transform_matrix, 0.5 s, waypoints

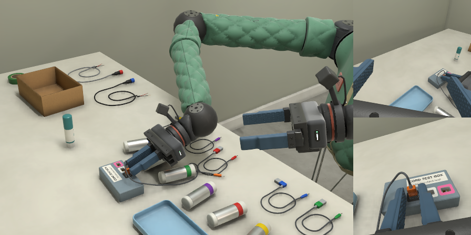R 751 337 47, 78 52 -36, 55 -83 0, 20. L 518 533 276, 97 -12 -22, -16 -97 -18, 110. Camera 632 1162 651, 2 -87 -49, -100 -3 2
right matrix: 0.297 0.553 0.778 0.751 0.200 -0.833 0.516 0.337 0.934 0.003 -0.358 0.047; gripper: 0.020
left matrix: 0.194 -0.160 0.968 0.518 -0.208 -0.971 -0.119 0.533 0.959 -0.178 -0.222 0.276; gripper: 0.110

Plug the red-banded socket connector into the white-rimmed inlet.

right matrix: 0.402 0.623 0.671 0.666 0.348 -0.782 0.518 0.278 0.847 0.025 -0.531 0.087
left matrix: 0.193 -0.160 0.968 0.518 -0.209 -0.971 -0.119 0.533 0.959 -0.179 -0.221 0.276
